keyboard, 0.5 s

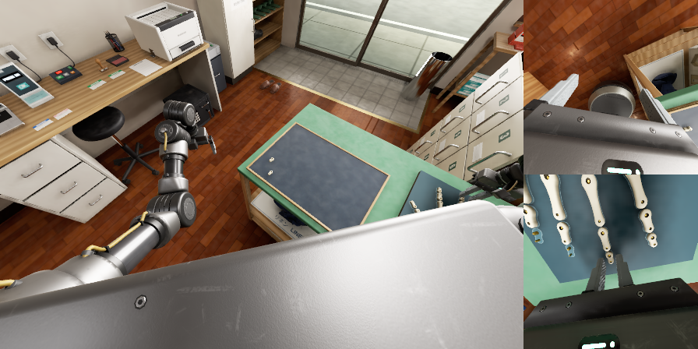R 785 613 267, 0 100 0, -76 0 65, 20. L -263 591 454, 0 100 0, 98 0 20, 110. Base. Camera 661, 0 86 51, 100 0 0

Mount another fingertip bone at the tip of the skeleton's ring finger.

R> a86 r17 w14 q20 z7
